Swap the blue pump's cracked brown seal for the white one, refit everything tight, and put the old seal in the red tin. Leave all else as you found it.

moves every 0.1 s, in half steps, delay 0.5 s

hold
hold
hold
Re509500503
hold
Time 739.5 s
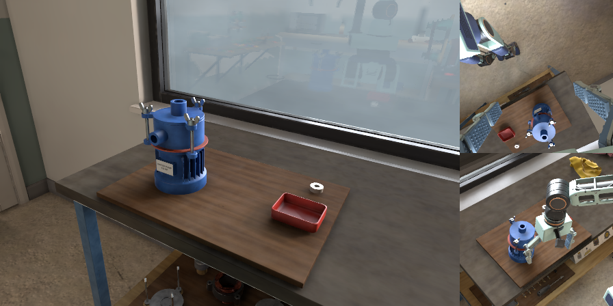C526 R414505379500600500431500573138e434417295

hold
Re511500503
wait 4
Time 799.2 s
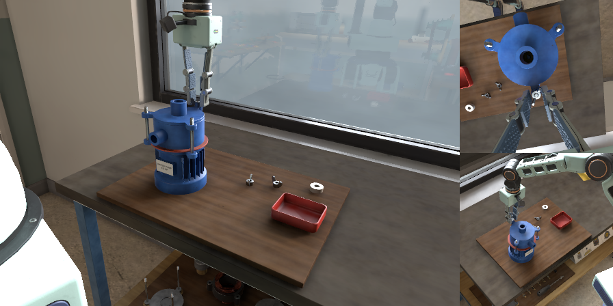C526 R484556438500600500404500527024e481452357

R500500500500382500500
R500500500499384499500
R500500500500382500500
R500500500500382500500
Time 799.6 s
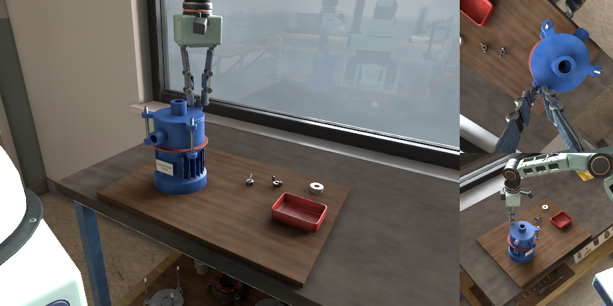C526 R484556438500600500419500441024e487454356

R500500500500380500500
R500500500501380499500e528524497
R500500500500382500500
R501500499500382500500
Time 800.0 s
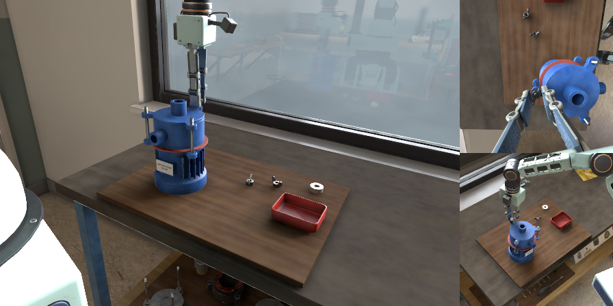C526 R484556438500600500496500400024e493458355

R500502500500382500500
R500502500500398500500
R500500500500482500500
R501500499500570500524e493488499
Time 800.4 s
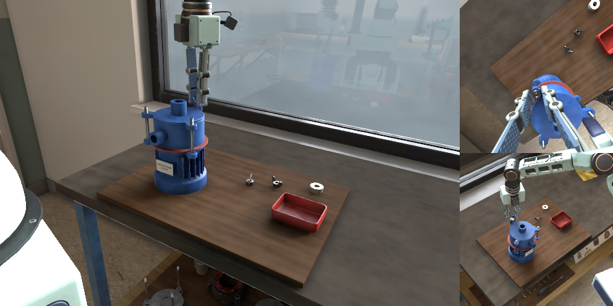C526 R484556438500600500576500435024e498463354

R500500500500612500500
R500500500501616501500
R499500501501618501500
R500498500500620500500e479482502
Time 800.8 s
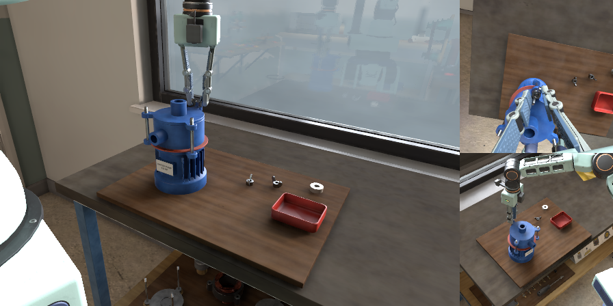C526 R484556438500600500599500487024e501466354

R500500500499618501500
R500500500499620501500
R500498500500618500500
R500500500500616500500
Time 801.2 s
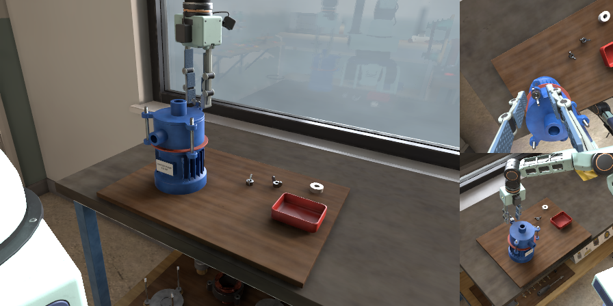C526 R484556438500600501555501416048e497461354

R500500500501618501500
R500500500500618500500
R500500500499620501500e476488505
R499500501499620501500
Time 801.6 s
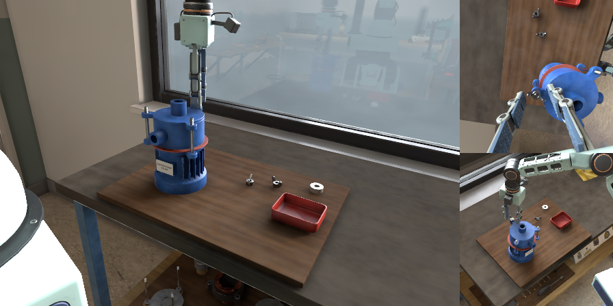C526 R484556438500600500469500405048e491457355

R500500500500618500500
R500500500500616500500
R499500499500620500500
R500500500501620501500
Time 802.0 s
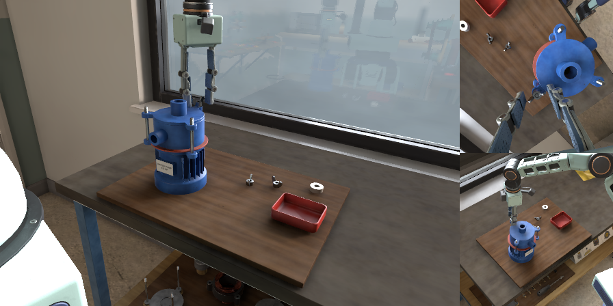C526 R484556438500600500406500466048e485454356

R500500500501616501500
R500500500499616501500e477496506
R499500501500618500500
R500500500500618500500
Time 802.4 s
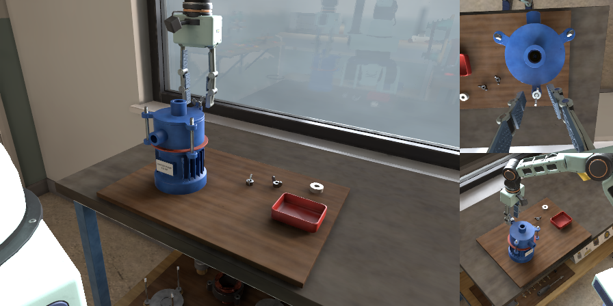C526 R484556438500600500421500561048e478451357

R500498500500616500500
R501500501500618500500
R500502500499618501500
R500500500500620503500
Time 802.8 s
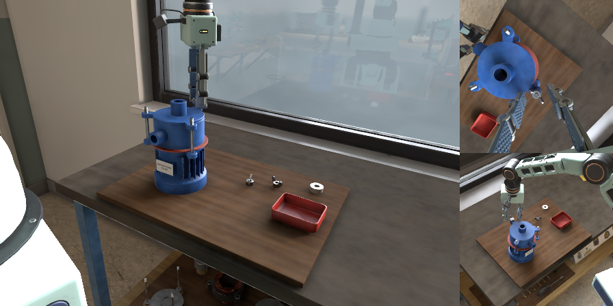C526 R484556438500600500488500599048e472449359

R501500499500618500500
R500500500500608500476
R499500499500568500500
R500500500
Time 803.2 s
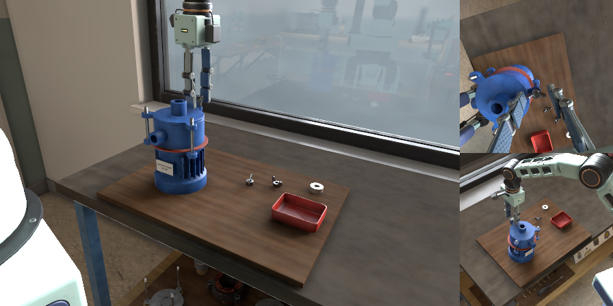C526 R484556438500600500569500572048e466449360

hold
hold
R500500500500500500500
hold
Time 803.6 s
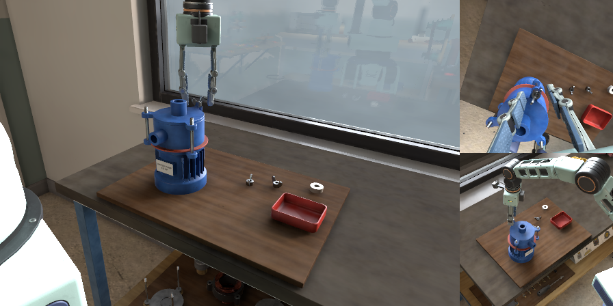C526 R484556438500600500600500506038e460449361

hold
hold
R500500500500450500500e521498496
R500500500500400500500
R501500499500384500500
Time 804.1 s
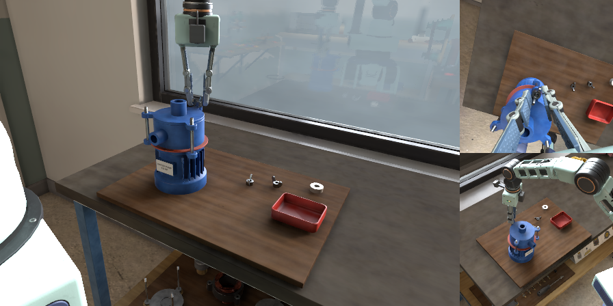C526 R484556438500600500600500505024e460449362

R501500499501382499500
R501500499501382499500
R501500499500380500500
R500500500499382499500
R500500500499380499500
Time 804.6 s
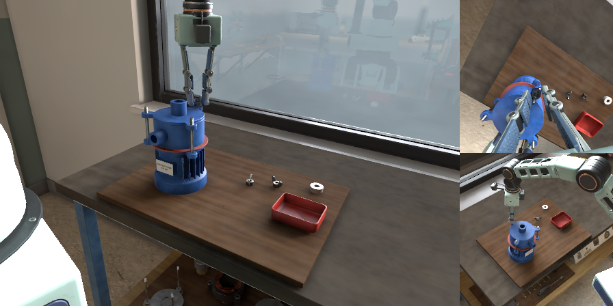C526 R484556438500600500586500551024e465449360

R500500500500384500500e535508493
R500502500500382500500
R500500500500380500500
R500500500500382500500
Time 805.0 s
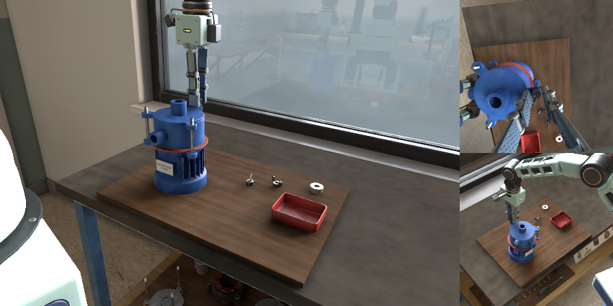C526 R484556438500600500502500600024e471449359

R500500500500382500500
R500500500500382500500
R500500500500380500500
R501500499500384500500e534516494
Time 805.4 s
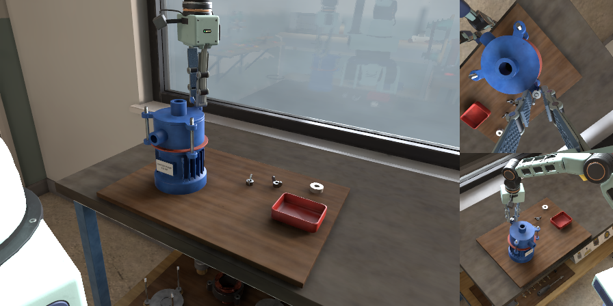C526 R484556438500600500431500573024e478451357

R500500497499384499500
R501500499500384497500
R500500500500380500500
R500500500500380500500
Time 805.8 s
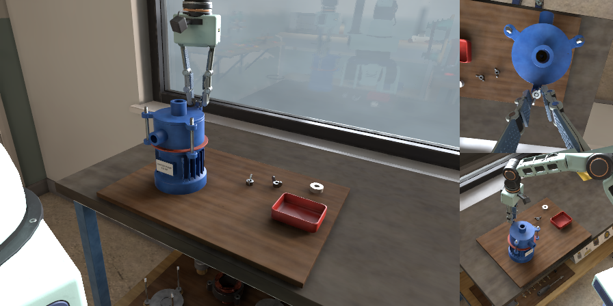C526 R484556438500600500400500491024e484453356

R500500500500382500500e530520495
R500500500500384500500
R500502500500380500500
R500502500501382499500
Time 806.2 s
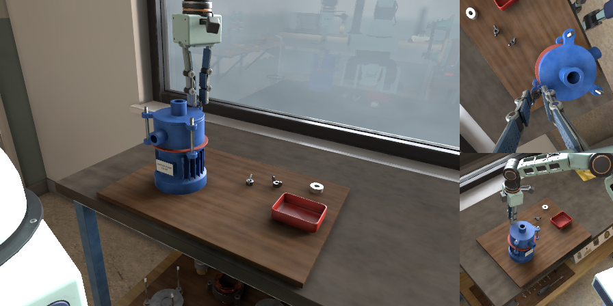C526 R484556438501600500444500417024e490456355

R500500500500382500500e525524497
R500500500500380500500
R499500499500380500500
R499500499500398500500
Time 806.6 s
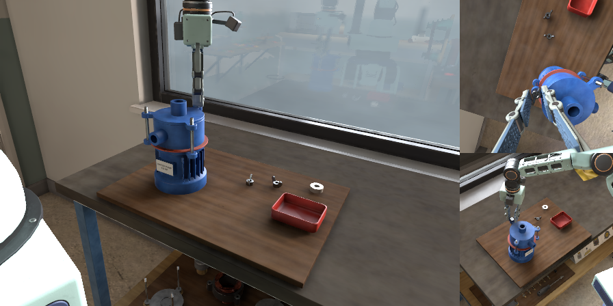C526 R484555438500600500530500405024e496461354

R501500499500482500500
R501500499500570500523e493490499
R499500499500610500500
R499500501500620500500
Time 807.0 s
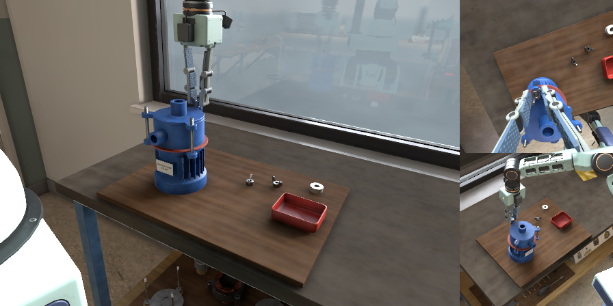C526 R484555438500600500593500464024e501465354

R499500501501618501500
R500500500501618501500
R500500500499620501500e480484503
R499498501499616501500
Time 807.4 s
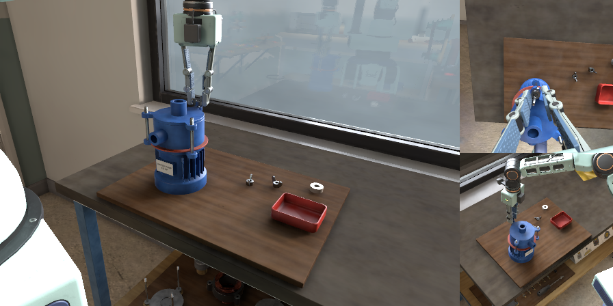C526 R484556438500600500591500459025e499464354

R501500501500620500500
R500500500500618500500
R500500500500618500500
R500500500500618500500
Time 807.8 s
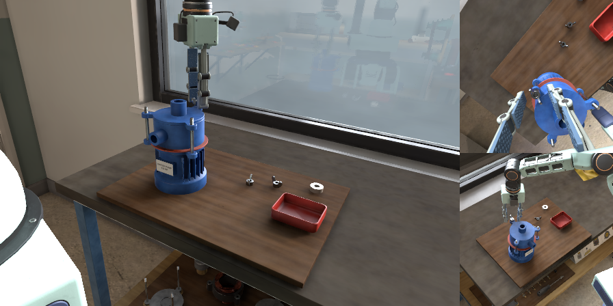C526 R484556438500600501525501403047e494459354

R500500500501618501500
R500500500500608503476e482490502
R500498500499566501500
R500500500500524500500
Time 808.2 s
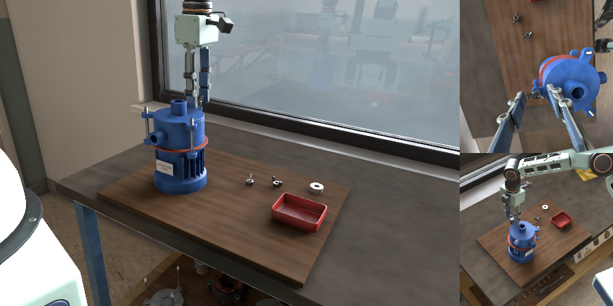C526 R484556438500600500439500421047e488455356

hold
R501500499500500500500
hold
R500500500
